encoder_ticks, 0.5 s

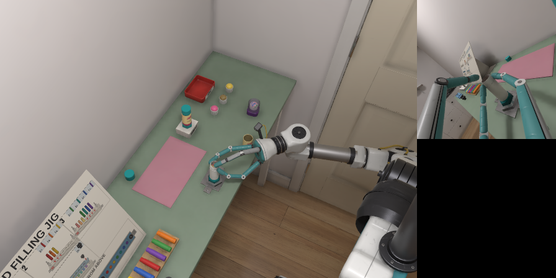R joints 2 49 -14 114 -52 31 -101, 542 -95 85, 53 85 -4, 22 -19 -96, 29, tips 0 -27 199, 22 7 205, -11 -3 192. Torso joints 249. Base. Camera 164 471 1161, 35 -48 -81, -81 -59 0
2070,2600,1885,3343,1456,2405,898,29,0,-27,199,22,7,205,-11,-3,192,249,0,0,2048

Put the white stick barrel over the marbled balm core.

2062,2580,1882,3321,1455,2419,873,15,0,-27,199,4,5,201,1,3,189,249,0,0,2048
